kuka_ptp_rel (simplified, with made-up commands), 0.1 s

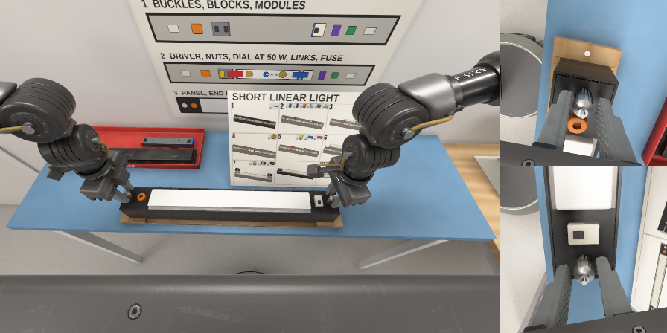R joints 97 32 -115 137 -71 -11 -89, 363 -222 964, 0 0 -100, 98 19 0, 27. L joints 100 53 -118 132 -71 -9 73, 378 334 964, 0 0 -100, 100 -6 0, 26. Torso joints 816. Base. Head 0 57. Camera 120 0 1498, 54 0 -84, 0 -100 0

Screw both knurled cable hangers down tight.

R: PTP_REL {A1 0.16, A2 -0.05, A3 -0.22, A4 0.08, A5 0.22, A6 -0.06, A7 -11.46}
L: PTP_REL {A1 0.53, A2 -0.19, A3 -0.74, A4 -0.16, A5 0.48, A6 0.29, A7 10.60}
